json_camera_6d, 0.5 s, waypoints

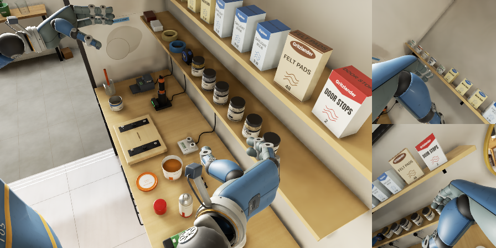R 117 68 647, -17 -33 93, 98 -9 15, 96, tips 27 11 198, 41 132 199, 11 134 200, -19 65 106. L -317 -364 950, 98 15 10, -8 86 -51, 154, tips 26 17 196, 37 -167 199, 7 -168 200, -22 -169 194. Camera 2079, 0 -68 -73
{"right": {"position": [0.117, 0.068, 0.647], "rotation": [-0.033, -0.938, -0.345, 0.985, -0.090, 0.150], "gripper": 0.096, "thumb": [0.027, 0.011, 0.198], "index": [0.041, 0.132, 0.199], "middle": [0.011, 0.134, 0.200], "ring": [-0.019, 0.065, 0.106]}, "left": {"position": [-0.317, -0.364, 0.950], "rotation": [0.165, -0.491, -0.855, -0.077, 0.858, -0.507], "gripper": 0.154, "thumb": [0.026, 0.017, 0.196], "index": [0.037, -0.167, 0.199], "middle": [0.007, -0.168, 0.200], "ring": [-0.022, -0.169, 0.194]}}

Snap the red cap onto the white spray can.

{"right": {"position": [0.061, 0.084, 0.783], "rotation": [0.027, -0.980, -0.197, 0.998, 0.014, 0.064], "gripper": 0.083, "thumb": [0.027, 0.018, 0.198], "index": [0.041, 0.131, 0.199], "middle": [0.011, 0.132, 0.199], "ring": [-0.019, 0.065, 0.106]}, "left": {"position": [-0.317, -0.364, 0.950], "rotation": [0.163, -0.489, -0.857, -0.078, 0.860, -0.505], "gripper": 0.154, "thumb": [0.026, 0.017, 0.196], "index": [0.037, -0.167, 0.199], "middle": [0.007, -0.168, 0.200], "ring": [-0.022, -0.169, 0.194]}}
